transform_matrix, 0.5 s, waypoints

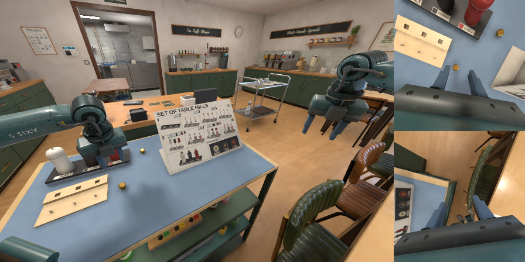R 578 -303 1079, 16 -6 -98, -37 -93 0, 62. L 387 378 988, 16 18 -97, 77 -64 1, 44. Base. Camera 117 19 1311, 84 18 -51, 21 -98 0
right matrix: 0.914 -0.371 0.161 0.578 -0.366 -0.928 -0.064 -0.303 0.173 0.000 -0.985 1.079; gripper: 0.062
left matrix: 0.616 0.772 0.159 0.387 0.750 -0.636 0.184 0.378 0.243 0.006 -0.970 0.988; gripper: 0.044
base: 0.000 0.000 0.000

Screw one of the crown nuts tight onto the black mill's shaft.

right matrix: 0.912 -0.382 0.153 0.578 -0.376 -0.924 -0.064 -0.302 0.166 0.001 -0.986 1.079
left matrix: 0.631 0.776 0.008 0.372 0.776 -0.631 -0.006 0.364 0.001 0.010 -1.000 0.918
